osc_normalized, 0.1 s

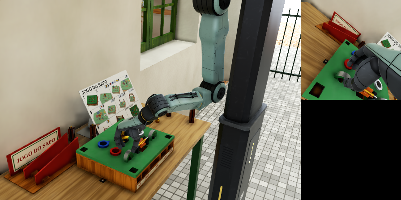R 263 276 153, 3 0 -100, 100 8 3, 38, tips 19 28 148, 31 85 150, 8 85 150, -14 48 79. Base. Camera -389 1083 857, 51 -75 -42, -82 -57 4

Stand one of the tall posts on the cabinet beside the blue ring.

[0.111, 0.002, 0.037, 0.001, 0.000, 0.051, 0.00, 0.000, -0.018, 0.000, 0.000, 0.019, 0.000, 0.000, 0.019, 0.000, 0.000, 0.000, 0.006, 0.000, 0.000, 0.000]
